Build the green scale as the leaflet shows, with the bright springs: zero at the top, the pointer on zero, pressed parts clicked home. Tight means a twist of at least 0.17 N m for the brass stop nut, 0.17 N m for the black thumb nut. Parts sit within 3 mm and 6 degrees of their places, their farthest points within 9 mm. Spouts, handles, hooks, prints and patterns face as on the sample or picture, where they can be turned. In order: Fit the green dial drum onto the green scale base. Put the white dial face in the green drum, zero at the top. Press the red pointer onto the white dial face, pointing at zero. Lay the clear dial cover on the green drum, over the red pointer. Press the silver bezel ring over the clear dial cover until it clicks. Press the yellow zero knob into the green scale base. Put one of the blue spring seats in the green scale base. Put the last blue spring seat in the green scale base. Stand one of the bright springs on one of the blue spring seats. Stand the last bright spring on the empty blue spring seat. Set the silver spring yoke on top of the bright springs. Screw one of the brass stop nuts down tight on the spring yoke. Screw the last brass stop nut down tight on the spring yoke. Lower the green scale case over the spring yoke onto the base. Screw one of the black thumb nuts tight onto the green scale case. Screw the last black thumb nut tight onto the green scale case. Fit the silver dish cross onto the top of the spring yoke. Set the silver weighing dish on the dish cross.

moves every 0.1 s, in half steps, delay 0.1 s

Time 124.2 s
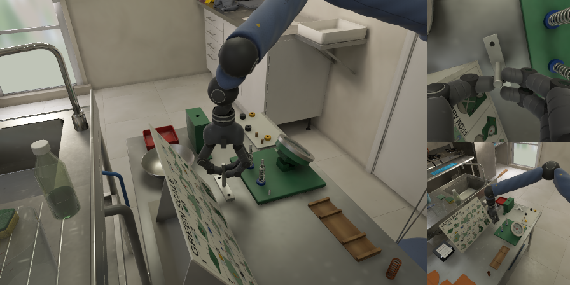C534 R502646427500600500600500499005t500485660i515512661m485512660e571523506

Rt500502498i500497498m500500499
Rt500504498i500495498m500499498
Rt500506498i500494498m500499498
Rm500498499
R503486500t500506497i500494497m500498499
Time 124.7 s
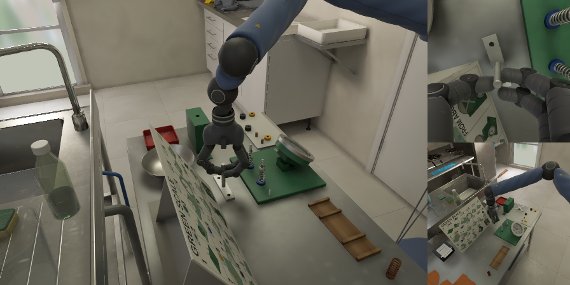C534 R502646427500600500600500499003t500485659i515512661m485509659e571524506

R506468500i500493497
R516450503t500506497
R530438511m500499500
R546428520e522460536
R561424525e526456545
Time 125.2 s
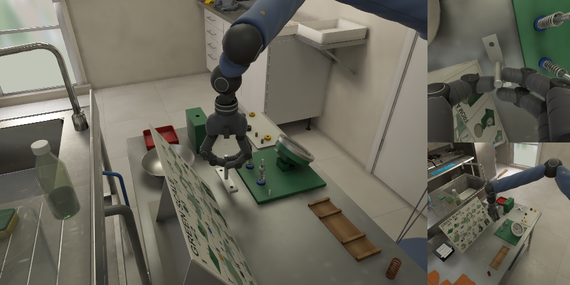C534 R505637428500600500600500498002t500485659i515512661m485507658e573518510

R569418528e530458554
R572420527e531460552
R565430523e529466545
R555446520e522478536
R537476512e511492523
